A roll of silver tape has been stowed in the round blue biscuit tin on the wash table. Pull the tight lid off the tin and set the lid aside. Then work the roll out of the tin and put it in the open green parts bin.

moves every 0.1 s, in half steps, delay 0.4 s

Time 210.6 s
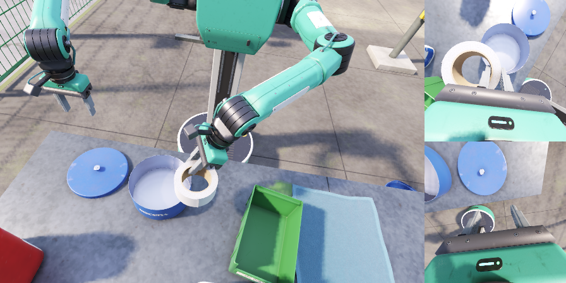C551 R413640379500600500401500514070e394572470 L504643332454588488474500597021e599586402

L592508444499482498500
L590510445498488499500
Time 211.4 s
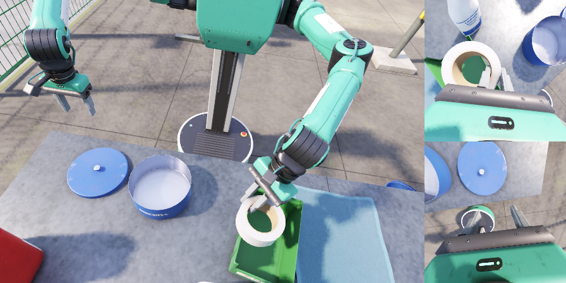C551 R413640379501600500401500514070e394572470 L542646308460588476448500585021e613590402

hold
hold
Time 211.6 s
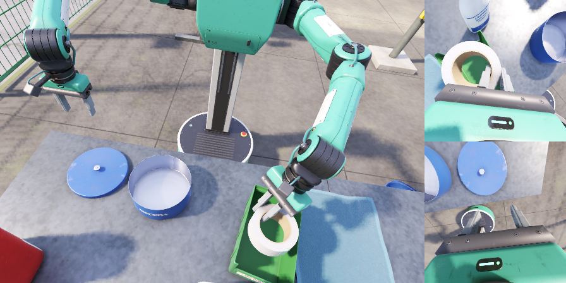C551 R413640379500600500401500514070e394572470 L549648304460588476448500585021e612592402

hold
L503498503
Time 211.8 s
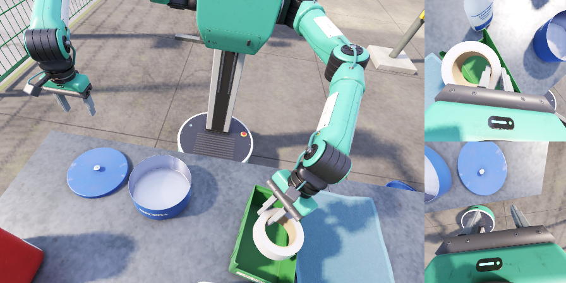C551 R413640379500600500401500514070e394572471 L552649302460588476448500585021e612593402

L503506503
L502522506501502502500
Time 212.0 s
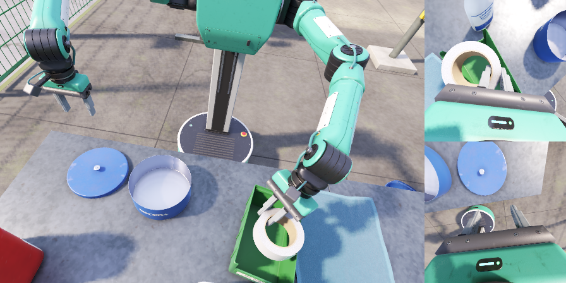C551 R413640379501600500401500514070e394572471 L552649302460588476448500585021e612593402

L502544506
L501568504498502501500
L501578504
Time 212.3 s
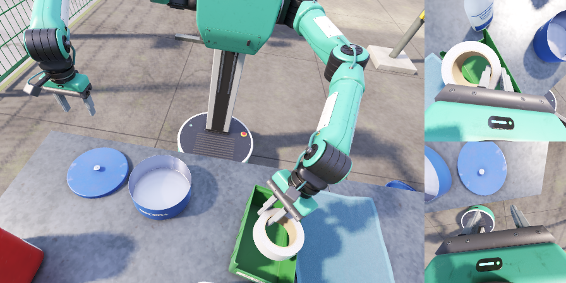C551 R413640379501600500401500514070e394572471 L552649302460588476448500585021e612593402

L504584505
L504578505
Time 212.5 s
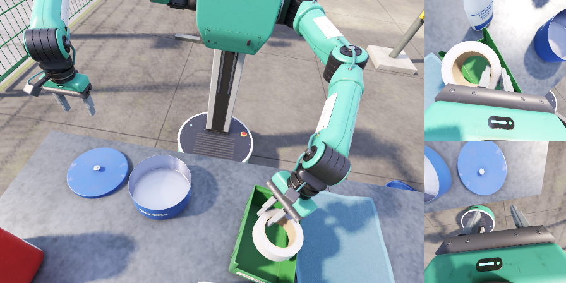C551 R413640379501600500401500514070e394572470 L551651302460588476448500586021e611595401

L503572503
L501558504
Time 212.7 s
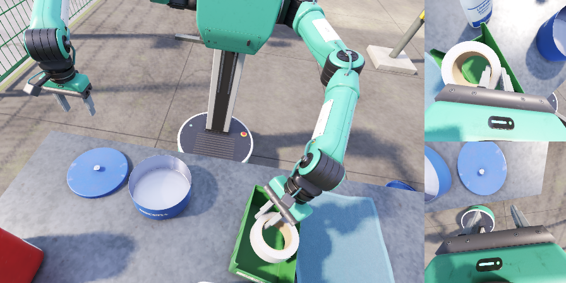C551 R413640379500600500401500514070e394572470 L551658302459588476449500586021e611599401

L502540506
L502524506
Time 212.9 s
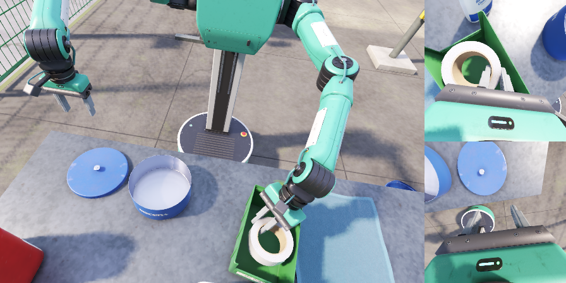C551 R413640379500600500401500514070e394572470 L551667302459588476449500586021e609604401

L504516505
L504512505
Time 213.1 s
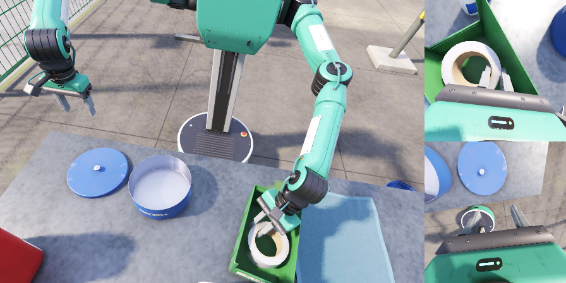C551 R413640379500600500401500514070e394572470 L551676302459588476449500586021e607609402

hold
hold
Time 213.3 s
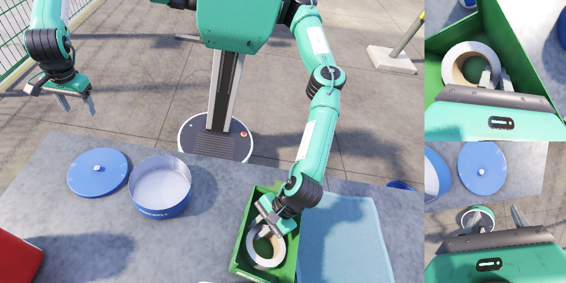C551 R413640379501600500401500514070e394572471 L551681302459588476449500586021e605612402

L504500505500500500500
hold
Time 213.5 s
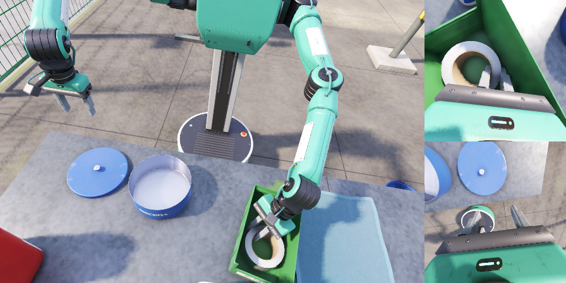C551 R413640379500600500401500514070e394572471 L551683302459588476449500586021e604613402

hold
L504496505
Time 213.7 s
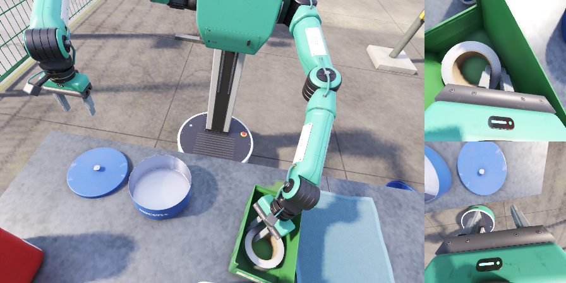C551 R413640379501600500401500514070e394572471 L551684302459588476449500586021e603614402

hold
hold
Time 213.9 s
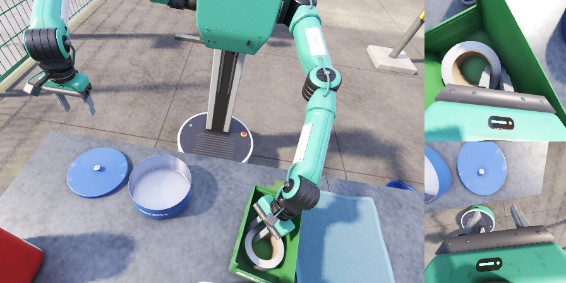C551 R413640379501600500401500514070e394572470 L551684302459588476449500586021e603614402

hold
L502498506500500500515
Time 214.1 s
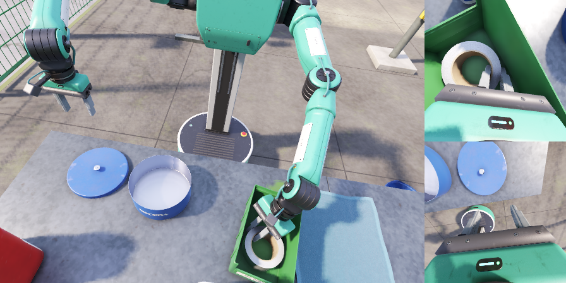C551 R413640379501600500401500514070e394572470 L551684302459588476449500586021e603614402

hold
hold
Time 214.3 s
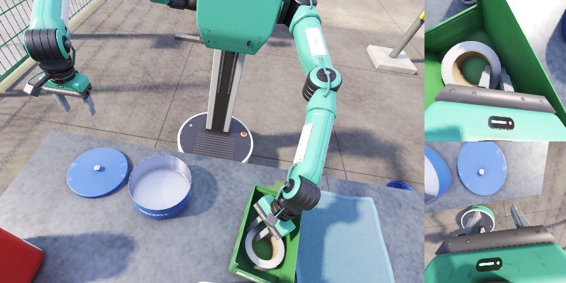C551 R413640379501600500401500514070e394572470 L551684302459588476449500586021e603614402

L502484506
L502466506
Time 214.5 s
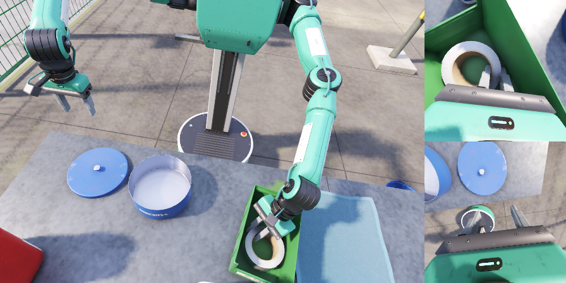C551 R413640379501600500401500514070e394572470 L551684302459588476449500586025e603614402

L503438503
L506412505500500500503
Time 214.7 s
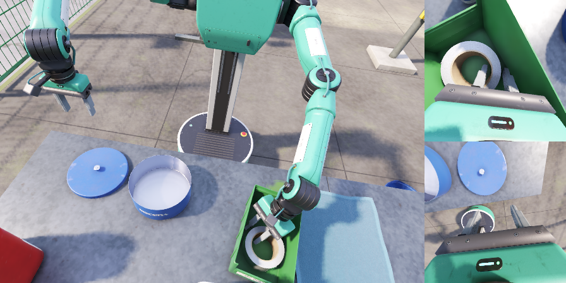C551 R413640379501600500401500514070e394572470 L551684302459588476449500586036e603614402

L504394505
L504388507500500500506
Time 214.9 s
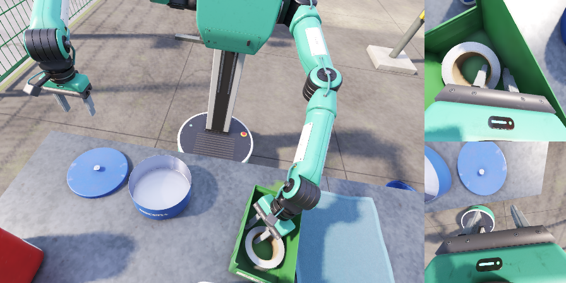C551 R413640379501600500401500514070e394572470 L551682302459588476449500586036e603613402

L503390516
L507394531500500500518
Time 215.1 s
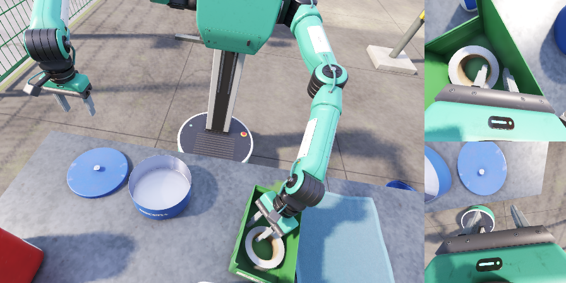C551 R413640379501600500401500514070e394572470 L551675302459588476449500586037e606610402

L512412555
L515432575500500500507
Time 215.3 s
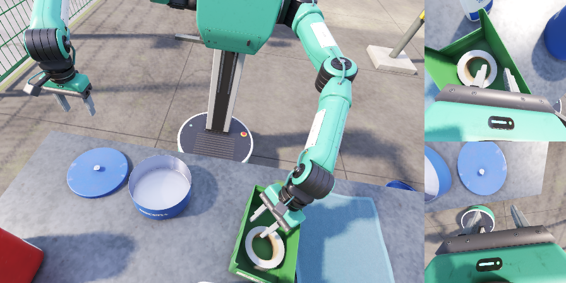C551 R413640379501600500401500514070e394572470 L551664302459588476449500586045e609604401

L515456573
L510476557e544476514
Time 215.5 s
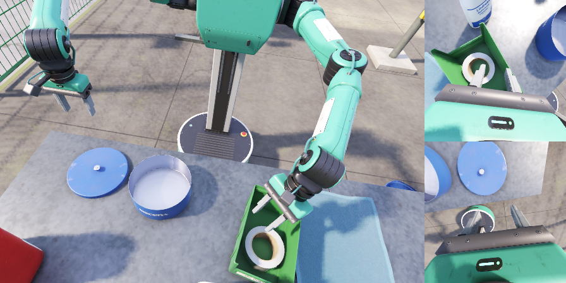C551 R413640379501600500401501514070e394572470 L551652304459588476449500586056e613597402

L505488532e519484509
Le500498500
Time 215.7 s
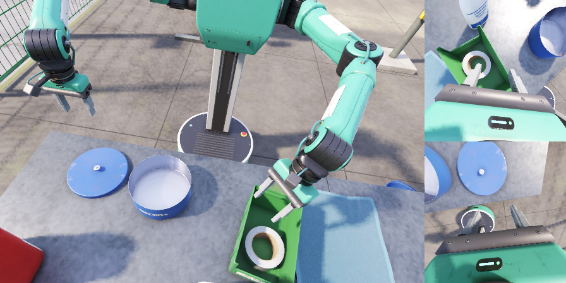C551 R413640379501600500401501514070e394572470 L552644310460588476449500586070e621590403

L499500504
L501500504
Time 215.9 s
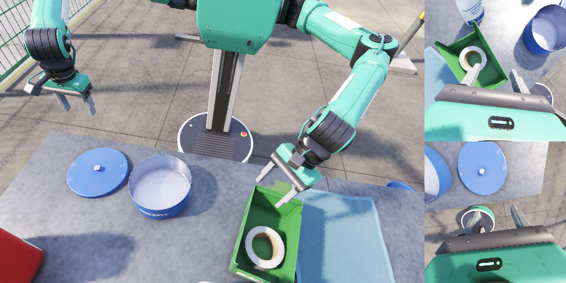C551 R413639379500600500401500514070e394572470 L554640318460588476449500586070e630586406

hold
hold
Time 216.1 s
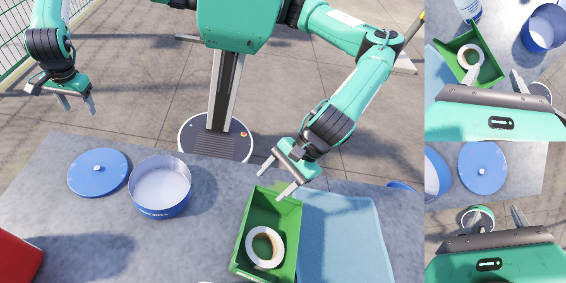C551 R413640379500600500401500514070e394572470 L554639320460588476449500586070e633583407

hold
hold
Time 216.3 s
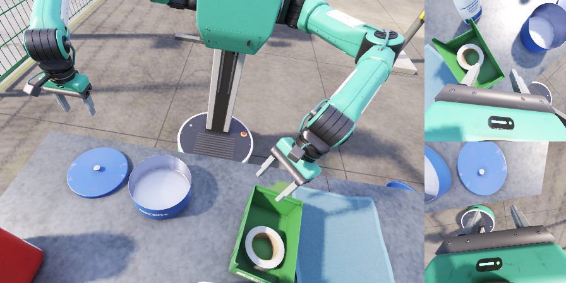C551 R413640379501600500401500514070e394572470 L554639320460588476449500586070e633583407

hold
hold
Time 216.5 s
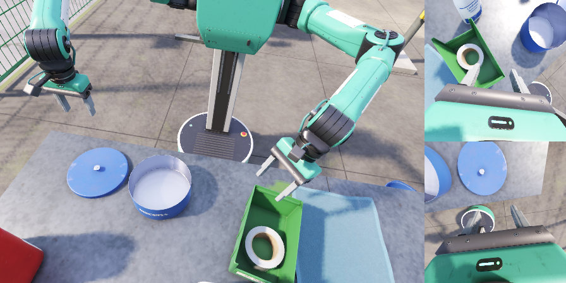C551 R413640379500600500401500514070e394572470 L554639320459588476449500586070e634583407

hold
hold
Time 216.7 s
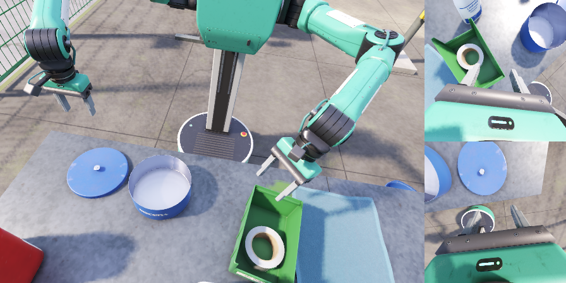C551 R413640379500600500401500514070e394572470 L554639320459588476449500586070e634583407

hold
hold
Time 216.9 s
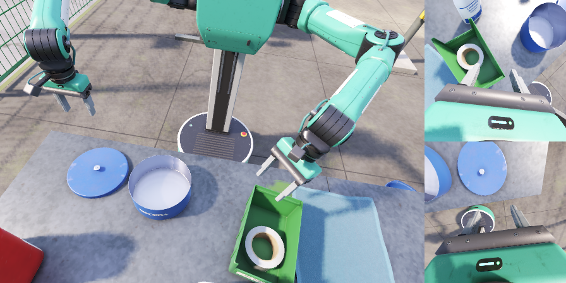C551 R413640379500600500401500514070e394572470 L554639320459588476449500586070e634583407

hold
hold
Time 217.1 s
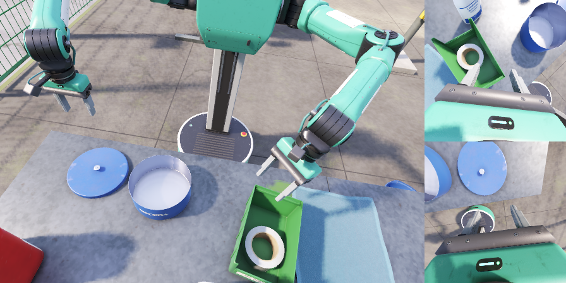C551 R413640379500600500401500514070e394572470 L554639320459588476449500586070e634583407

hold
hold
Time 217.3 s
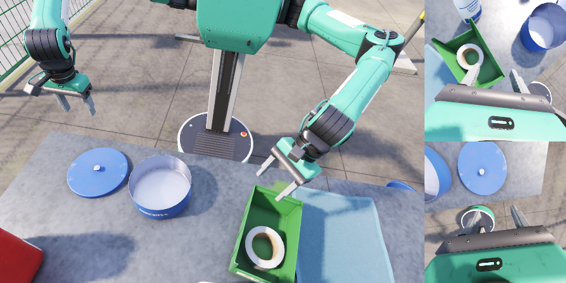C551 R413640379500600500401500514070e394572470 L554639320459588476449500586070e634583407

done
